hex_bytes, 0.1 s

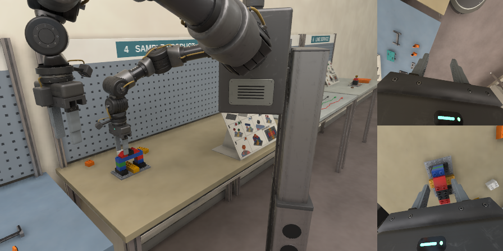R -309 459 1030, 0 100 0, -71 0 70, 54. L -275 195 526, 0 100 0, 83 0 -56, 54. Base. Camera 575, -1 32 95, 100 3 0

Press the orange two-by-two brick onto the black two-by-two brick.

7FE7FF784800800800836800800800800800800836800800800
